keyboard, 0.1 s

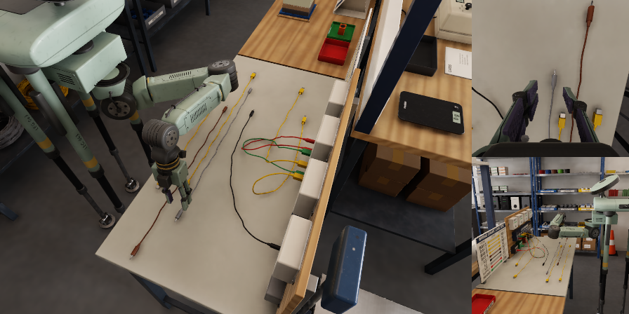R -178 785 439, 5 98 -21, -95 11 29, 46. Base. Camera 1664, 0 79 61, 100 0 0

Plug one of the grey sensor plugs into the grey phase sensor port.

> f4 e1
